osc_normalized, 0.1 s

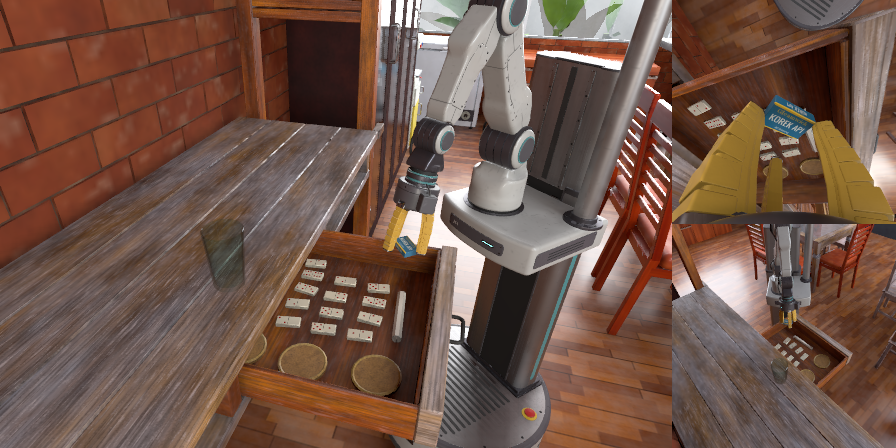R 409 67 113, 26 5 -97, -66 74 -14, 64. Camera 926 692 646, -42 -75 -51, -87 49 1

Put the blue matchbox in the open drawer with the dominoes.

[0.001, 0.002, -0.023, 0.000, 0.000, 0.000, -0.17]
